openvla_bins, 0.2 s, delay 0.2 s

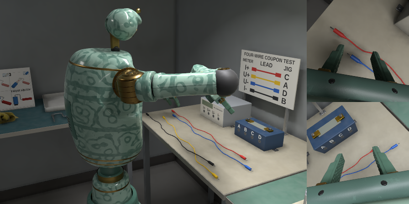R 337 27 1255, 68 69 25, 1 33 -94, 59. L 132 12 1787, 43 69 58, 72 13 -68, 56. Base. Camera 1492, -2 -95 -31

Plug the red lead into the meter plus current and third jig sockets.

136 145 131 127 155 139 118 131 132 134 132 101 120 114 128 128 128
